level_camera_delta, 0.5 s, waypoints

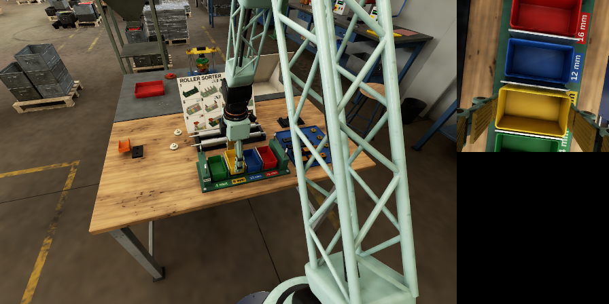R 27 662 619, 0 100 0, 26 0 -97, 108. Base. Head -15 45. Camera 738, 0 71 71, 100 0 0

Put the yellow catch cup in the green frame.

R499505500500500500491 E500500
